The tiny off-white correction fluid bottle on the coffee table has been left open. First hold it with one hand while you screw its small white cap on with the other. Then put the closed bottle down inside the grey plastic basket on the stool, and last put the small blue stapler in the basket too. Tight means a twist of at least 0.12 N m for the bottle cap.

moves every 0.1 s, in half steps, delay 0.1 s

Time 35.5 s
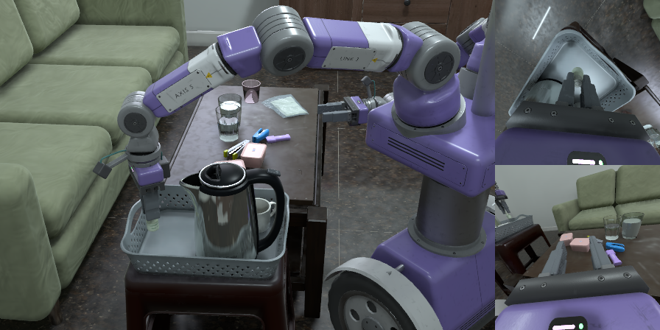C531 R550694639401500484484500599044e664645655 L447683494500600500459500591017e514592500

L498558500
L500542500
L500528500
L500518500
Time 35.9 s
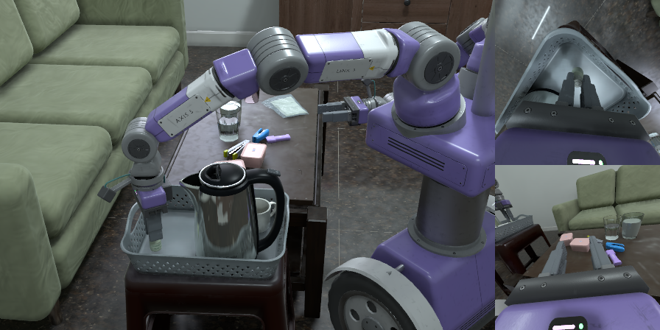C531 R550694639401500484484500599044e664645655 L447694494500600500459500591017e512599500

L500516500
L500510500
hold
hold
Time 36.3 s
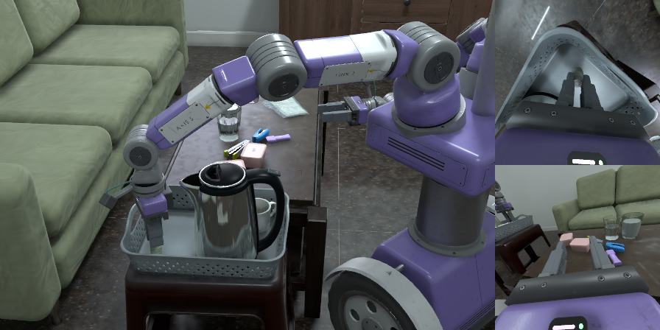C531 R550694639401500484484500599044e664645655 L447697494500600500459500591017e512601500

L500500500500500500519
hold
hold
hold
hold
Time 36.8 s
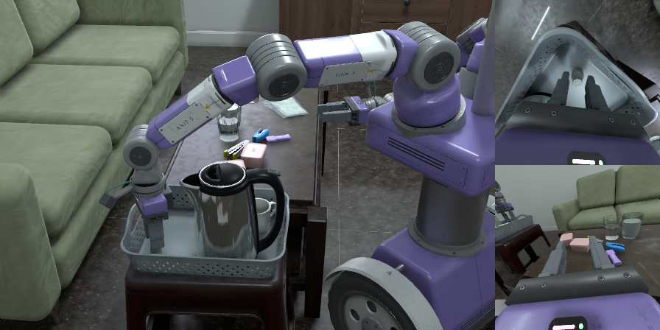C531 R550694639401500484484500599044e664645655 L447697494500600500459500591036e512601500

hold
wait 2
L500476500
L500448500
L500420506502498500500
